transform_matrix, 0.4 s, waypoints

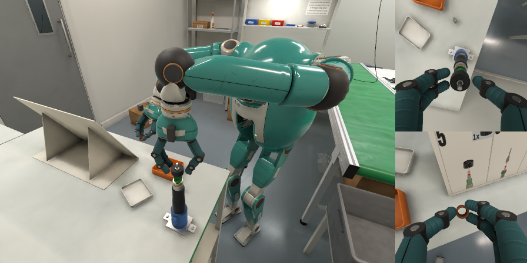R 558 -197 89, 55 5 -84, 23 -97 9, 13, tips 0 -16 146, 12 14 146, -12 14 146. L 604 196 230, 1 0 -100, -67 74 -1, 35, tips 0 27 145, 12 -25 146, -12 -26 147. Base. Camera 772 503 551, -50 -68 -53, -82 58 2
right matrix: 0.807 0.225 0.547 0.558 0.237 -0.970 0.049 -0.197 0.541 0.090 -0.836 0.089; gripper: 0.013; thumb: 0.000 -0.016 0.146; index: 0.012 0.014 0.146; middle: -0.012 0.014 0.146
left matrix: -0.743 -0.669 0.011 0.604 -0.669 0.743 0.002 0.196 -0.010 -0.006 -1.000 0.230; gripper: 0.035; thumb: 0.000 0.027 0.145; index: 0.012 -0.025 0.146; middle: -0.012 -0.026 0.147
base: 0.000 0.000 0.000

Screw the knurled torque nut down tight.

right matrix: 0.806 0.225 0.547 0.558 0.237 -0.970 0.049 -0.197 0.542 0.090 -0.836 0.089; gripper: 0.000; thumb: 0.000 -0.011 0.145; index: 0.012 0.011 0.145; middle: -0.012 0.010 0.145
left matrix: -0.761 -0.648 0.012 0.604 -0.648 0.761 0.002 0.197 -0.010 -0.006 -1.000 0.230; gripper: 0.025; thumb: 0.000 0.023 0.145; index: 0.012 -0.020 0.146; middle: -0.012 -0.020 0.146
